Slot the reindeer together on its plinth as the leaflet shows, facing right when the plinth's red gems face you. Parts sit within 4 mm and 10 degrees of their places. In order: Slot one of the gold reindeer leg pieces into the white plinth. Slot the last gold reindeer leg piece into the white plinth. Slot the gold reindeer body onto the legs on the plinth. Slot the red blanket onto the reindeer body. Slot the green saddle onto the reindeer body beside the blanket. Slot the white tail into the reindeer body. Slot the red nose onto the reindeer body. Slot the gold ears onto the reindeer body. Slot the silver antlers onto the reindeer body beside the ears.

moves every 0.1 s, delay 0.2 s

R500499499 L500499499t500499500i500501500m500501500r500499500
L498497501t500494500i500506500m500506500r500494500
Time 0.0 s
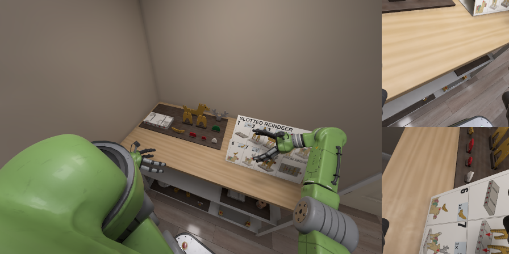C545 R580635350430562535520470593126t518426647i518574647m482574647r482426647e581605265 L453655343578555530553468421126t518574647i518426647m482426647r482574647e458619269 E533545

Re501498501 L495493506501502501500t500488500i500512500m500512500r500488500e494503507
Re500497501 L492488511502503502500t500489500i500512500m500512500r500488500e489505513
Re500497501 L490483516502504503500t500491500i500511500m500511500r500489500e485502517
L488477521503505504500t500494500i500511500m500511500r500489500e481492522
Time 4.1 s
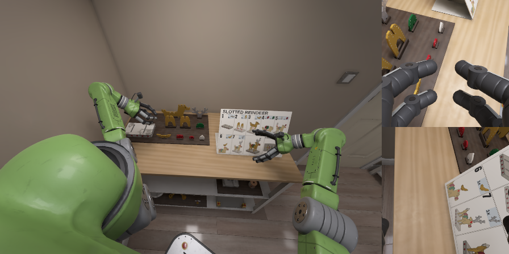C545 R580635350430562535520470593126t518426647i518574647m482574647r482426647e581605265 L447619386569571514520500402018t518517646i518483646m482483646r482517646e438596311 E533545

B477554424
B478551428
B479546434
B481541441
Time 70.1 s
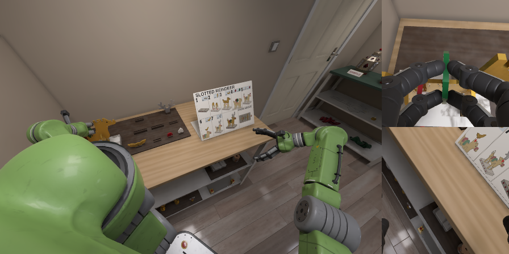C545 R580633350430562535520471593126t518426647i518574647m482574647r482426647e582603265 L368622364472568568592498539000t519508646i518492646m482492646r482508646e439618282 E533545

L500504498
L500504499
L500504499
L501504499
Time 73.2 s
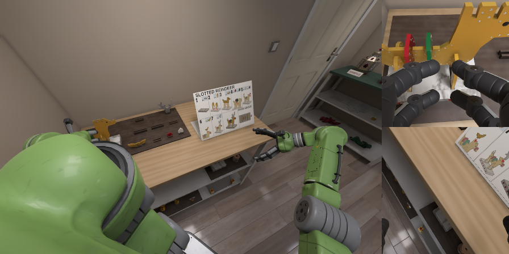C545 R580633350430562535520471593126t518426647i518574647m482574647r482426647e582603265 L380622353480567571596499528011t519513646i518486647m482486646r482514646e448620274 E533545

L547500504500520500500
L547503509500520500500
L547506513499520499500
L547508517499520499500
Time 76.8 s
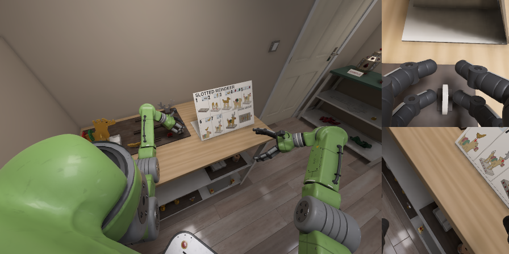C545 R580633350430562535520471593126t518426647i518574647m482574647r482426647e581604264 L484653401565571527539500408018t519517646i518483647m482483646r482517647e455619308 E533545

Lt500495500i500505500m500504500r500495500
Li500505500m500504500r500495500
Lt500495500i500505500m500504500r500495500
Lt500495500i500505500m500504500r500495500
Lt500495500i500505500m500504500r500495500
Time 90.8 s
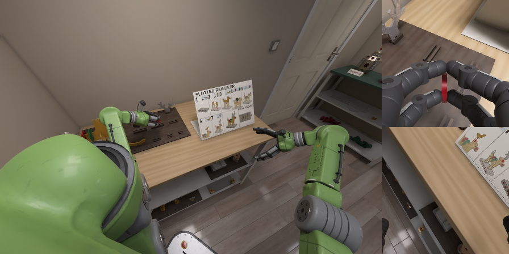C545 R580632350430562535520471593126t518426647i518574647m482574647r482426647e581602265 L449625391549560563579499439000t519507646i518494646m482490647r482509647e450616288 E533545

L477480494501481501500t500498499i500503499
L476480494500481501500
L475481493500481500500
L475483493500481500500
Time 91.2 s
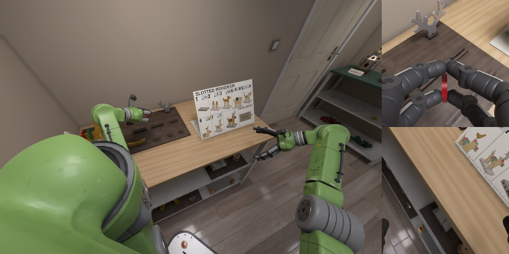C545 R580631350430562535520471593126t518426647i518574647m482574647r482426647e581601265 L438615389529560575593500464000t519507646i518494645m482490647r482509647e452616284 E533545

L474484493500481500500
L473485492500481500500
L472486492500481501500
L471487491500481501500
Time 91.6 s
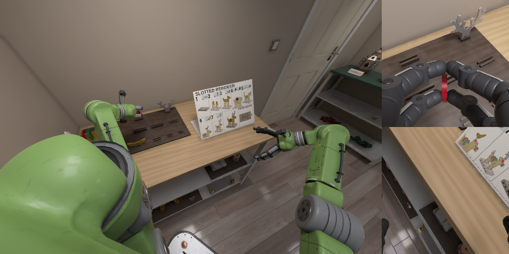C545 R580631350430562535520471593126t518426647i518574647m482574647r482426647e581601265 L426608387507560580600500491000t519507646i518494646m482490647r482509647e453614282 E533545

L469488491500481500500
L466490489500481500500
L464493488500482501500
L464497487500485501500
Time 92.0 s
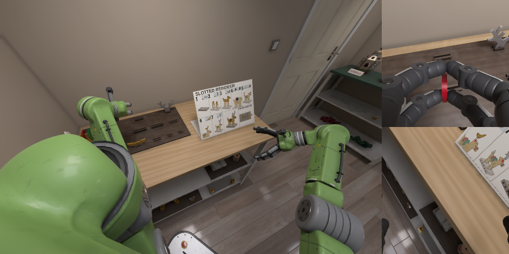C545 R580631350430562535520471593126t518426647i518574647m482574647r482426647e581601265 L412603384485560578598500519000t519507646i518494646m482490647r482509647e453613281 E533545

L467501487500489500500
L476503490500494500500
L485503493
L493502496501499501500
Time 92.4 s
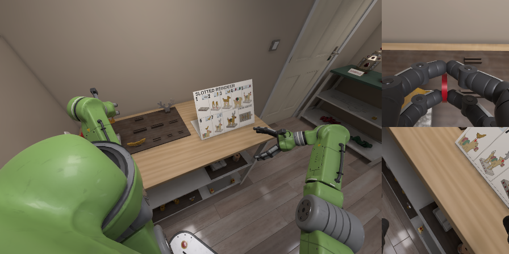C545 R580631350430562535520471593126t518426647i518574647m482574647r482426647e581601265 L397603379470560574593500538000t519507646i518494646m482490647r482509647e451612282 E533545

hold
hold
L501499498
hold
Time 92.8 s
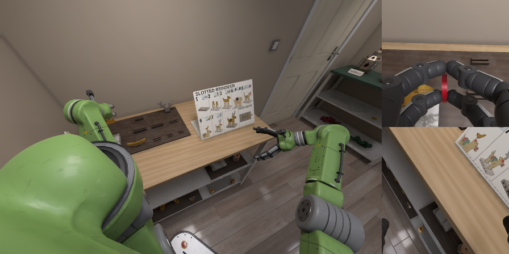C545 R580631350430562535520471593126t518426647i518574647m482574647r482426647e581601265 L395604378468560574592500539000t519507646i518494646m482490647r482509647e450613281 E533545

L500500499
L501502499499501500500
Re501499501 L501503499499502501500e498506502
L501504499
L500504499
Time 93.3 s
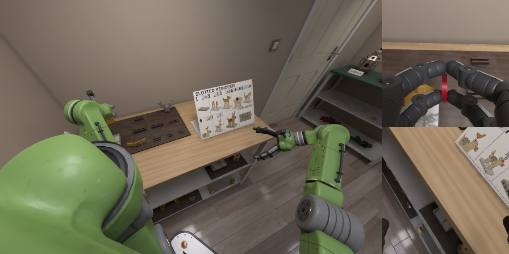C545 R580631350430562535520471593126t518426647i518574647m482574647r482426647e581601265 L395604378469560574592501539000t519507646i518494646m482490647r482509647e450613281 E533545

L500503499
L500504498
L500505498
L500505499
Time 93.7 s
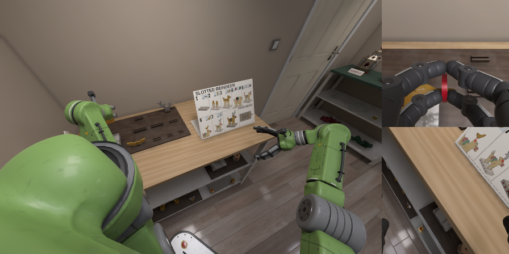C545 R580630350430562535520470593126t518426647i518574647m482574647r482426647e581600265 L395606378469560574593502537000t519507646i518494646m482490647r482509647e450614281 E533545

L500504499
L501504499500501500500
L500505499
L500505498
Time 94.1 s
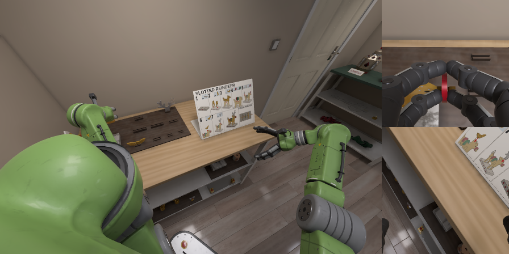C545 R580630350430562535520471593126t518426647i518574647m482574647r482426647e581600265 L395608378469560574593502537000t519507646i518494646m482490647r482509647e451615281 E533545

L500504498
L500504499
L500504499
L500503498
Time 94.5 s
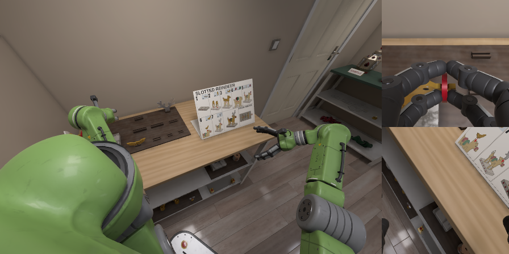C545 R580630350430562535520471593126t518426647i518574647m482574647r482426647e581600265 L395610378470560574593502537000t519507646i518494646m482490647r482509647e451616280 E533545

L500501498
hold
hold
L500499499
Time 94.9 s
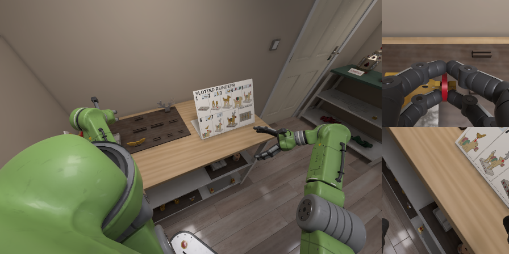C545 R580630350430562535520471593126t518426647i518574647m482574647r482426647e581600265 L395612378470560574593502537000t519507646i518494646m482490647r482509647e451617280 E533545

L500498499t500501500i500499500m500503499r500497498
L500497499t500505501i500495501m500498500r500502499
L500496498t500507501i500492501m500495500r500505499
L501492496r500505500
L503487492
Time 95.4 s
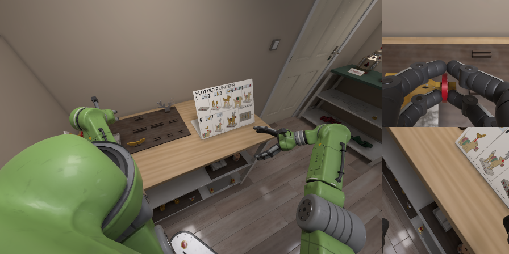C545 R580630350430562535520471593126t518426647i518574647m482574647r482426647e581600265 L395611378470560574593502537000t519509646i518492646m482490647r482510647e451617280 E533545

L506482488
L508480484499502501500
L513483481497507501500
L517488479495510502500
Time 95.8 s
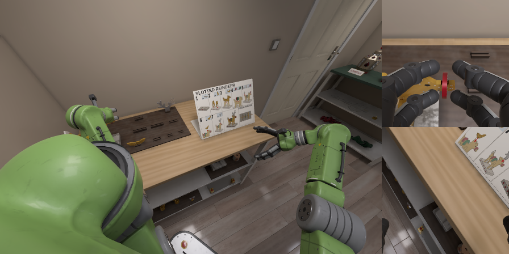C545 R580630350430562535520471593126t518426647i518574647m482574647r482426647e581600265 L396607375470560574593502537012t519514647i518486647m482486647r482514647e452615279 E533545

L518494480494512502500
L516499483494513502500
L514504487493513502500
L514507489493513502500
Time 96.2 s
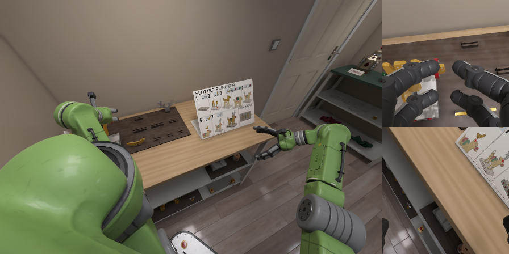C545 R580630350430562535520470593126t518426647i518574647m482574647r482426647e581600265 L403601367477564574597506524013t519514647i518486647m482485647r482514647e453613277 E533545

L512509491493514502500
L511510492493514502500
L510511494493514502500
L510513495493514502500
